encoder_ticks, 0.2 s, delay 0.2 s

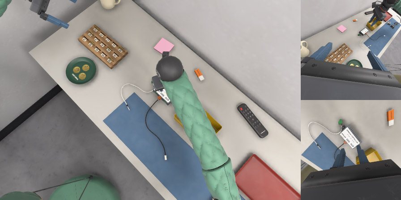R joints 78 31 -69 98 -102 101 8, 817 -58 140, 8 5 -100, 82 -57 4, 36. L joints 53 58 -22 105 -79 80 -22, 779 376 317, 37 -69 -62, -87 -49 3, 110. Torso joints 610. Camera 507 -217 1012, 24 19 -95, 60 -80 -1
2936,2396,1264,3162,887,3198,2141,36,2650,2710,1794,3244,1153,2962,1794,110,610

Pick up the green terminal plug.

2970,2279,1166,3012,909,3198,2159,36,2651,2710,1794,3245,1153,2962,1795,110,609
